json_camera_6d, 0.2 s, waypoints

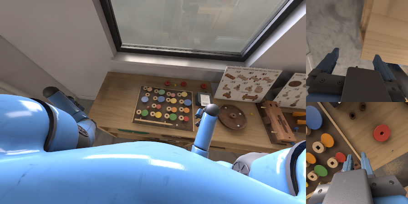R 353 124 783, 10 34 93, 84 47 -26, 23. L -605 51 806, 0 48 88, 99 13 -7, 94. Base. Camera 1650, 0 -48 -88
{"right": {"position": [0.353, 0.124, 0.783], "rotation": [0.529, -0.813, 0.245, 0.843, 0.471, -0.259], "gripper": 0.023}, "left": {"position": [-0.605, 0.051, 0.806], "rotation": [0.148, -0.869, 0.472, 0.989, 0.130, -0.070], "gripper": 0.094}, "base": [0.000, 0.000, 0.000]}

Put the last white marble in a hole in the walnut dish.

{"right": {"position": [0.354, 0.124, 0.783], "rotation": [0.529, -0.812, 0.245, 0.843, 0.471, -0.258], "gripper": 0.023}, "left": {"position": [-0.605, 0.051, 0.805], "rotation": [0.148, -0.869, 0.472, 0.989, 0.130, -0.070], "gripper": 0.094}, "base": [0.001, 0.006, 0.002]}
